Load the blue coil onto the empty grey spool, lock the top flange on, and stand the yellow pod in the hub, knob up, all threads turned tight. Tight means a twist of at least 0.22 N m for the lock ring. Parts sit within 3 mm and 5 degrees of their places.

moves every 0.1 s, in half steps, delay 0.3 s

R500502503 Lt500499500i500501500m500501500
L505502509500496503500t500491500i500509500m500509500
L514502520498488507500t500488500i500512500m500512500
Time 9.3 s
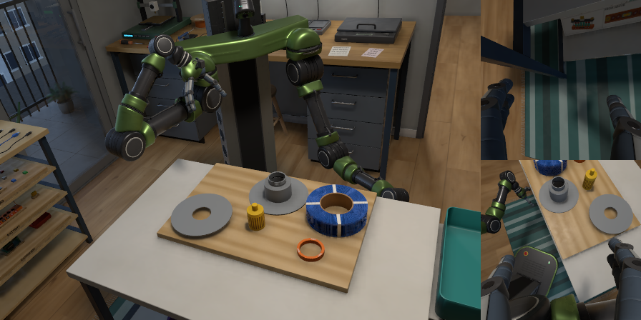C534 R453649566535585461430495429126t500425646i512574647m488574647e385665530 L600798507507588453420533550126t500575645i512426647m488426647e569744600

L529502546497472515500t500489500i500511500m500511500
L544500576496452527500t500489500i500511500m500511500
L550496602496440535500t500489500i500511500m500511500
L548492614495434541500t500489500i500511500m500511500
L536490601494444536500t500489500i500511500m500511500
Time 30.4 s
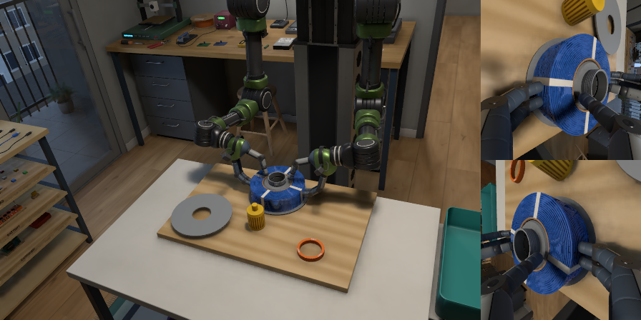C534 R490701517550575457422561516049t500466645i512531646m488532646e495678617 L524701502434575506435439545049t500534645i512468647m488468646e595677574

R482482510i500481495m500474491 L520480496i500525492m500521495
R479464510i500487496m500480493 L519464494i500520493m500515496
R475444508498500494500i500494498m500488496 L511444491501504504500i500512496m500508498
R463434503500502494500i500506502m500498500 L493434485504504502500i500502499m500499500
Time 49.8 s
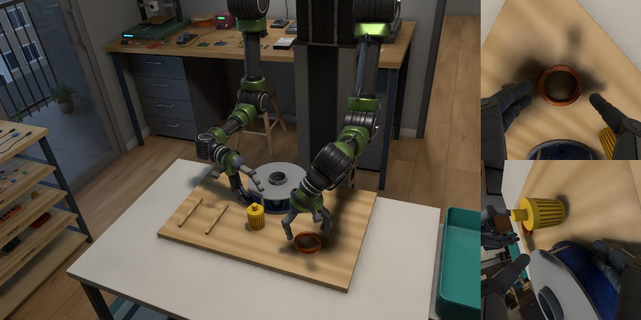C534 R486701497550567445450574545088t500447646i512552647m488551647e492677611 L524703451500600500401500483081t500550646i512452647m488451647e577670530

L501538502
L501532502t500496500i500505500m500508500
L500522503m500510500
L500514503t500496500m500504500
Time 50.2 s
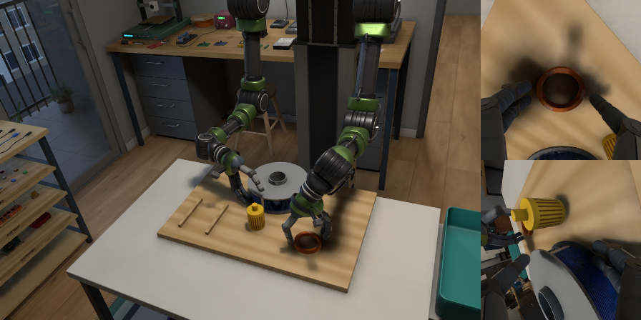C534 R486701497550567445450574545088t500447646i512552647m488552647e492677611 L524709451500600500401500483081t500550646i512452647m488451647e577671531

Lt500495500i500505500m500504500
Lt500501500i500505500m500499500
Rm500503500 Lt500499500i500501500m500501500
Lt500495500i500503500m500504500
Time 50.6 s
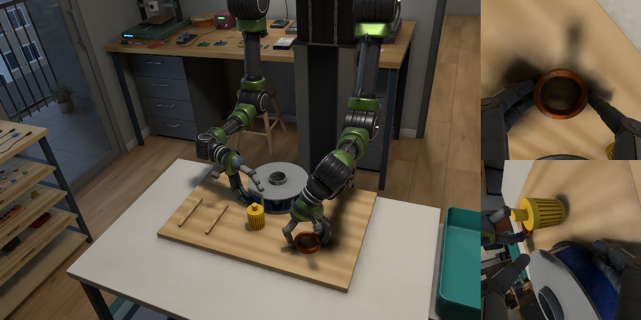C534 R486701497550567445450574545088t500447646i512552647m488552647e492677611 L524711451500600500401500483072t500546646i512457647m488457647e577671532

Lt500490499i500505499m500507499
Lt500489499i500507499m500508499
L500502500t500489499i500508499m500509499
L500500500i500509499m500510499
R501500502m500504499 L500494500
L500482503
R504504502 L499462508
R503510503 L496444520500498500500
R503516503 L488426539500496500500
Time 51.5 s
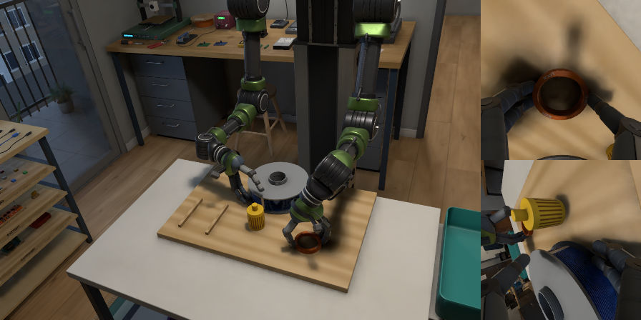C534 R486701497550567445450574545088t500447646i512552647m488552647e492677611 L524711451500600500401500483069t500544645i512458646m488458646e577671532

R501518502m500503500 L483420560500492500500
R501516502 L476424583500490500500
Rm500507501 L472436600500488500500
Rm500509501 L470456613500488500500
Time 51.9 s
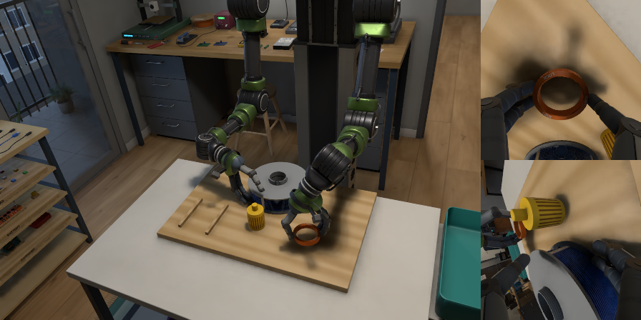C534 R486702497550567445450574545087t500447646i512552647m488551646e492677611 L523703454500600500402500482069t500544645i512458646m488458646e577671532

Rm500511501 L466474621503488500500
Rm500512501 L466490626503486500500
Rm500514500 L464498628503486500500
Rm500515500 L466502626500486500500
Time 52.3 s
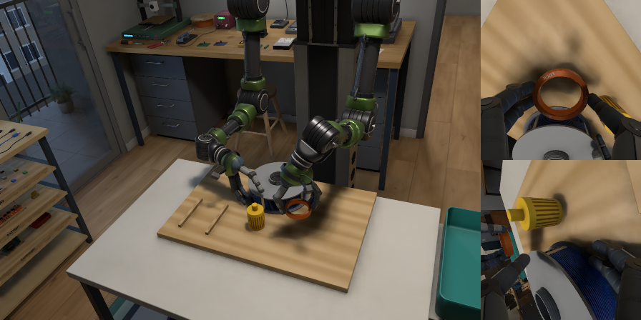C534 R486703497550567445450574545085t500447646i512552647m488547646e492677611 L518691471500600499403500475069t500544645i512458646m488458646e578674543

Rm500516499 L466504621500488500500
R504512499m500517499 L470504610500488500500
Rm500518499 L474506593501490502500
Rm500518498 L482504568501492502500
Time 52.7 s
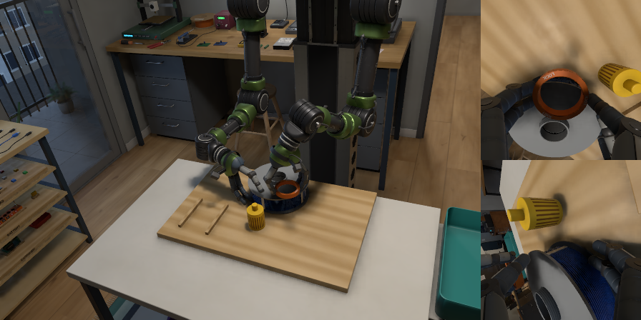C534 R486702497550567445450574545085t500447646i512552647m488547647e492677611 L512690492500600500405500468069t500544645i512458646m488458646e582677554

Rm500519498 L488504547
Rm500520498
Rm500521498
Rm500522497 L500502503
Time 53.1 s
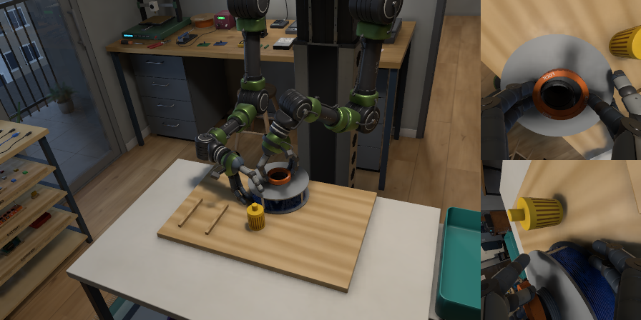C534 R486702497550567445450574545085t500447646i512552647m488547647e492677611 L508690507500600499407500462069t500544645i512458646m488458646e585677559

Rm500523497
Rm500524497
hold
Rm500525496
Rm500526496
L502502499
Rm500527495
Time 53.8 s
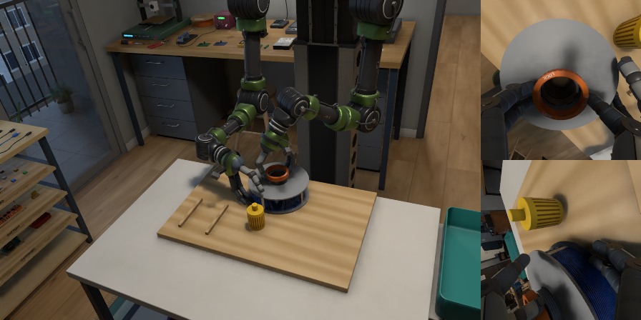C534 R486702497550567445450574545086t500447646i512552647m488548647e492677611 L507691509500600500408500462069t500544645i512458646m488458646e586678560

Rm500528495
hold
Rm500529495 L500502500
Rm500529494
Rm500530494
hold
Rm500531494 L500504500
L501506502
Rm500532493 L503508500
L503512500
Rm500532493 L503516500
Rm500533493 L501518502
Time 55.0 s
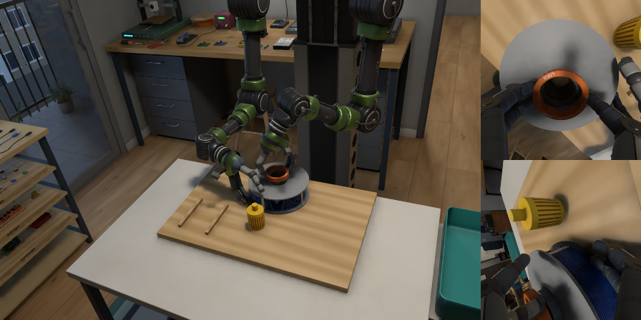C534 R486702497550567445450574545087t500447646i512552647m488550647e492677611 L507691509500600500408500462069t500544645i512458646m488458646e586678560

Rm500533492 L501518502
L500516500
Rm500534492 L500514500
hold
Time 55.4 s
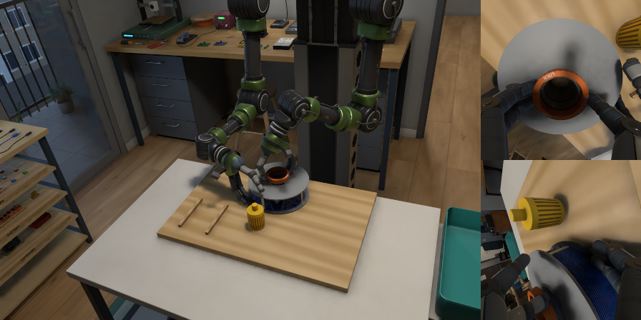C534 R486702497550567445450574545087t500447646i512552647m488550647e492677611 L508693509500600500408500462069t500544645i512458646m488458646e587678561

L500508500
Rm500535491
hold
hold
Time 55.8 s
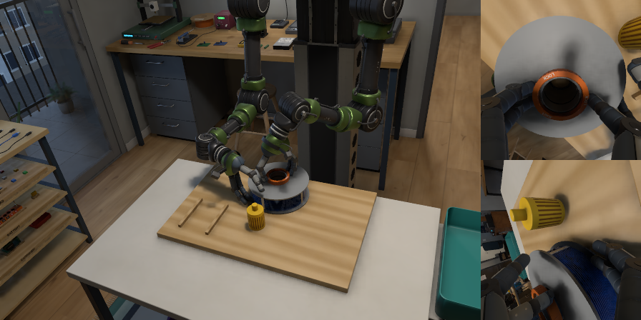C534 R487702497550567445450574545087t500447646i512552647m488550647e492677611 L508694509500600500407500462070t500545645i512458646m488458646e588678561

L500504500t500495500i500504500m500505500
Rm500536491 L500500500t500498500i500501500m500501500
Lt500494500i500505500m500504500
Rm500536490 Lt500489499i500508500m500508500
L500502500t500487499i500509500m500509500
L500506500500506500500t500488499
Rm500536490 L500506500500544500500
L501506502500586500500
Rm500537490 L501506502500620500500
L500506500500634500500
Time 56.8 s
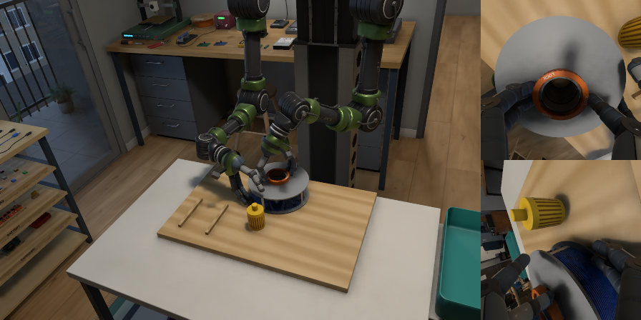C534 R487702497550567445450574545087t500447646i512552647m488551647e492677611 L508694509500600500407500464069t500544645i512458646m488458647e587678560

L500506500500638500500
Rm500537489 L500504500501632502500t500491500i500506500m500506500
L500504500501594502500t500497500i500502500m500502500
L500502500503546500500t500501500i500499500m500499500
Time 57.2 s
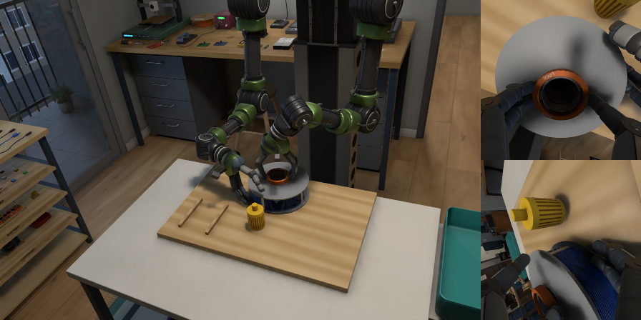C534 R487702497550567445450574545087t500447646i512552647m488551647e492677611 L508694510500600499404501527069t500544645i512458646m488458647e582677555

L500502500502476499500t500502500i500498500m500498500
L500502500502420499500t500503500i500497500m500497500
L500502500500382500500t500503500i500497500m500497500
R501518504498500501500 L500502503498368501500i500497500
